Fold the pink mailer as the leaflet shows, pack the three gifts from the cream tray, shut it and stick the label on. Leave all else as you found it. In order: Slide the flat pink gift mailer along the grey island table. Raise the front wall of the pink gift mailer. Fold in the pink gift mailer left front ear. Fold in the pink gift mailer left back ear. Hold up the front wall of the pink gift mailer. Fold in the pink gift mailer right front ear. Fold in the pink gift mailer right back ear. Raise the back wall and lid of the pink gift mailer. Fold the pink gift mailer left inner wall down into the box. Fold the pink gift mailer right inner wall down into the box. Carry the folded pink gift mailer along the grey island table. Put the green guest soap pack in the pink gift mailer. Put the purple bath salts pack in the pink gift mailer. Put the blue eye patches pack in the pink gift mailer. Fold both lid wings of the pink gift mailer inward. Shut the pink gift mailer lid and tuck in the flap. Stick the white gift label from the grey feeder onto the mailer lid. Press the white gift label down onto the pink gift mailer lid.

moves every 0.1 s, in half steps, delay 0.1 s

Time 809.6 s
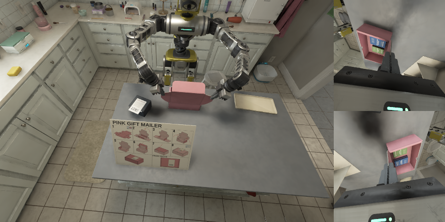C556 R496670398542590509510486599002e448619461 L571671391461590516492514401002e615627451

R508500529493554506500e439470541 L496498530492446494500e584498538
R512500532493562506500 L494500535492436494500e575500543
R518500532492572507500 L490500536492428494500e564494542
R522502531491576505500e485448525 L485502536491426497500
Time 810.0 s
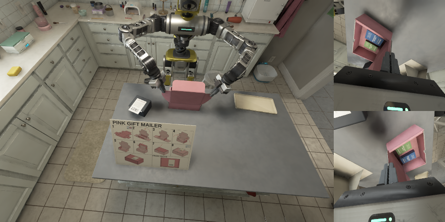C556 R497670404537592489547492588002e436613469 L571670397462592495531508405002e632628459

R523504529493574504500e504446513 L482504532491428498500
R526504524494572502500e521452500 L479504529494428500500
R527504521494572502500 L476504526494428500500
R528506517494572502500e547474476 L473506522494428500500
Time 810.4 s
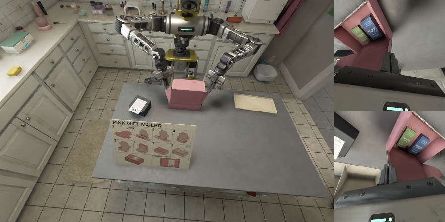C556 R502670410521591465587499550002e436602473 L567670404474592470576501436002e639626464

R531506514494576500500 L470506519492424502500
R531510514487574498500 L473510521487428506500
R522520525472552498500 L483520526471450508500
R512530534456526500500 L494530535457474509500
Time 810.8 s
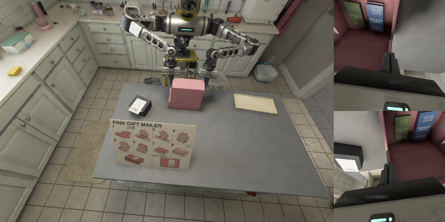C556 R508671414498588452600500496002e448597467 L562671409494588453599500486002e633625459

R506540540449510503500 L501540539448490507500
R503546539445504506500 L505544538445496506500e508548512
R504550534443502506500e555584455 L506548534443498506500e499554511
R505552530443500506500e546626459 L505550530445500504500e490566509
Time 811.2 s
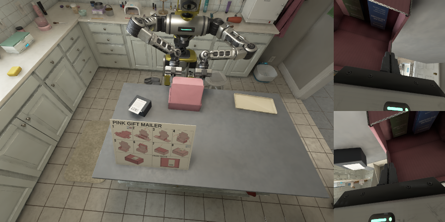C556 R510678422490563423599497485002e457602461 L561678417496563422600503497002e635634461

R501554525444498508500e536652475 L505552524442502502500e483576511
R500550521447496509500e527642492 L504548520446504501500e481568512
R500530513468498505500e513586502 L501528512468502499500
R500510506e507528502
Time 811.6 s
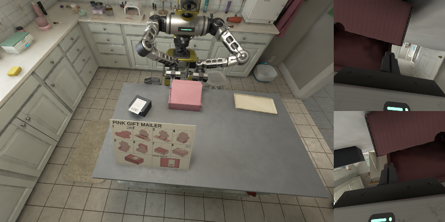C556 R511689427490525404599497489002e465631455 L562689423493525403600503494002e632649464

R498502501498500501500e502502499 L498498501500500500500
Re500502500
R500500500 L499498498
R499496498502502501500
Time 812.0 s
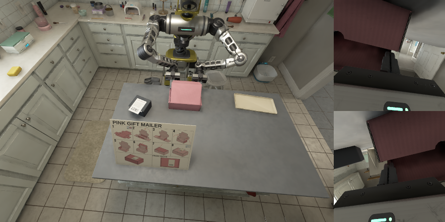C556 R511690428490521403599497489002e466634455 L562690424493521402600503493002e631651464

R499484490516502499500e468482505
R498474486526500497518e445472512
R499480490520500498500
hold
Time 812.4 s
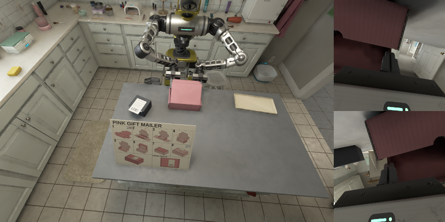C556 R510687427490530405599498489010e460631456 L562690424493522403600503493002e631650464

R502500499502500499500
R499498504502500499500 L501500498502500501500
R500486523506500498500 L500486492516500499500
R496480537508498500510 L500476487529500498518
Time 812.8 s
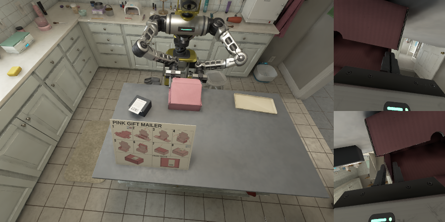C556 R511686427490534407599498489020e458629457 L562690423493521403600503493002e631651464

R466496525512490505500 L502482491520500498500
R437514500519480513500e396470543 L500494500
R440510472532468518500e366458575 L500488515502500501500e501502502
R457496454545458520500e371448592 L501480531504500501500e504492501
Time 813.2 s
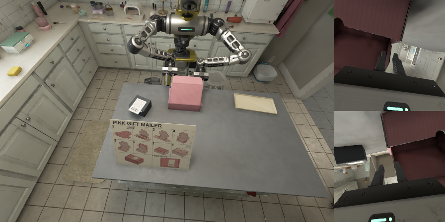C556 R504685431496543410600503497030e447625461 L562686422493535407600502494020e634645463

R469486451545454520500e406442584 L512482528506502498510
R474486455540458515500 L526496511507504496500
R479490463537464514500 L537508499509504495500
R477490465536466515500 L541510496510506497500
